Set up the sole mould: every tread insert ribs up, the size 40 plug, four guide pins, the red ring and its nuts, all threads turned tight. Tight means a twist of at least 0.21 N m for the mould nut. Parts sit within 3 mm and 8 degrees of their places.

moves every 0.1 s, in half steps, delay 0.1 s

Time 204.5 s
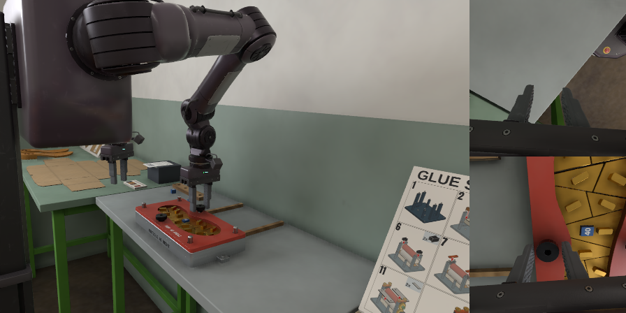C510 R476585491500600500431500427038e505469439 L401579535501600500462500408038e333483523

R500498497500386500500e497498502
R500498497500390500500e498502501
R499498498500410500500
R500498497500436500462
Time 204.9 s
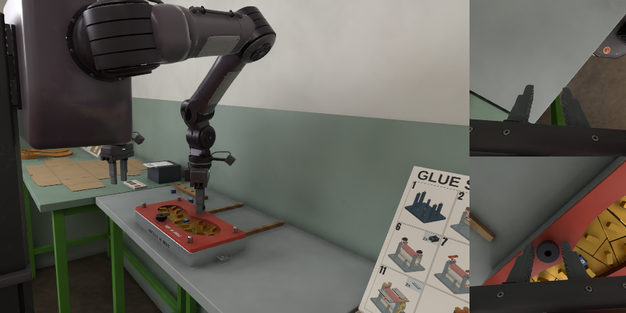C510 R476585491500600500508500400038e505469440 L401579535501600500462500408038e333484523

R500498497500466500500
R499500496500488500500
R499498498
hold
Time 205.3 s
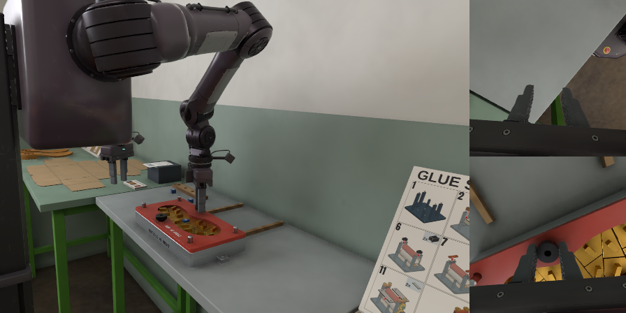C510 R476585490500600500531500405028e503466440 L401579535501600500462500408038e333484523

hold
R499498498500506500500
R499498498500526500500
R499498498500550500500
R499498498500578500500
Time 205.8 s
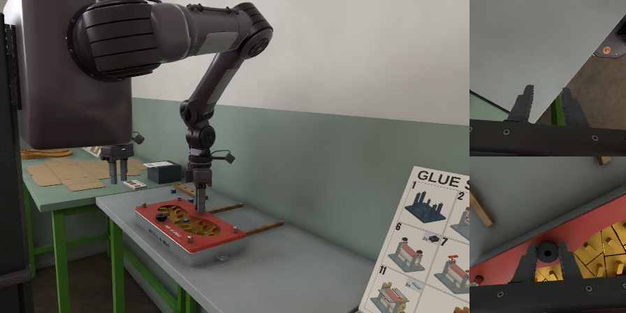C510 R476585490500600499522499403028e504467440 L401579535501600500461500408038e333484523

R499498498502598499500
R499498498502604499500
R499498498501606502500
R499498498501606502500
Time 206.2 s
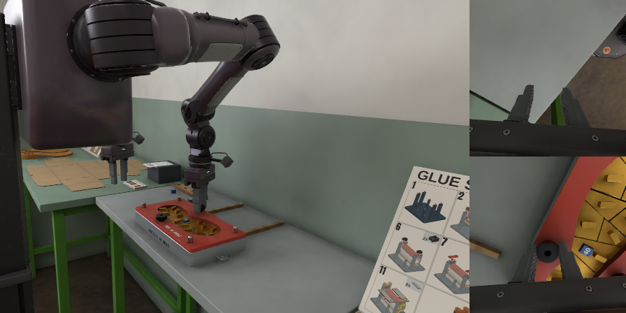C510 R476585491500600499456500410028e508474438 L401579535501600500462500408038e333484523

R499498498502606499500
R499498498502604499500
R499498498500604500500
R499498498500606500500
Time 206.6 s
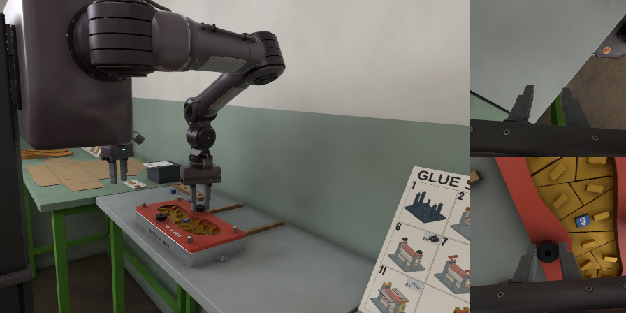C510 R476585491500600500405500470028e511482435 L401579535501600500462500408038e333484523

R499498498502606499500
R499498498502604499500
R499498498500604500500e499512498
R499498498500606500500e497500502
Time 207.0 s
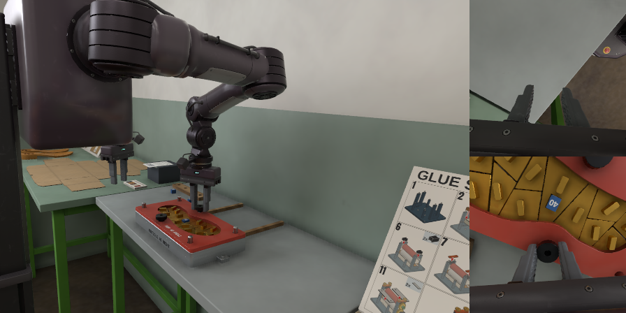C510 R476585491500600500412500548028e513490433 L401579535501600500462500408038e333484523

R499498498500606500500e498496501
R499498498500606500500e497506502
R499498498500606500500e498500501
R499498498500606500500e497494505
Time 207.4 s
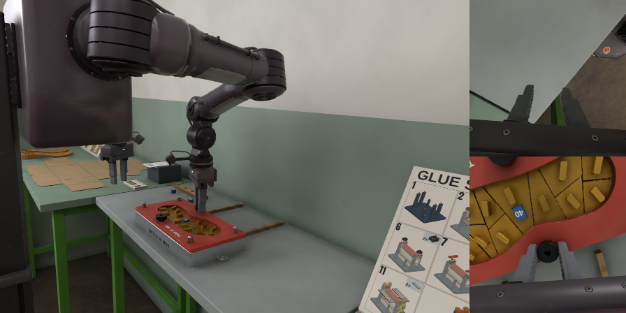C510 R476585491500600500475500597028e513490432 L401579535501600500462500408038e333483523

R499500498500604500500e498500501
R499500498500604500500e498500501
R499500498500606500500e497504502
R499500498500606500500e498498501
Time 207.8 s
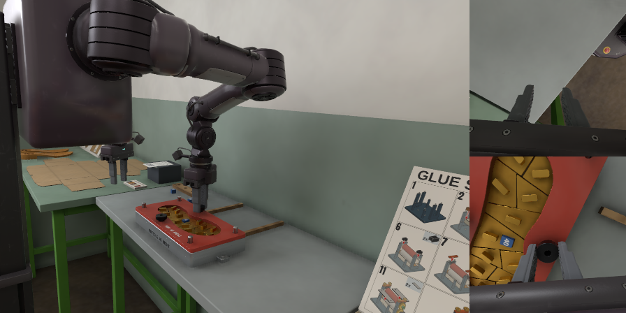C510 R476586490500600500553500585028e513489433 L401579535501600500462500408038e333483523

R499500498500602500500
R499498498500586500500e498502501
R499498498500564500500e497490505
R499498498500534500500
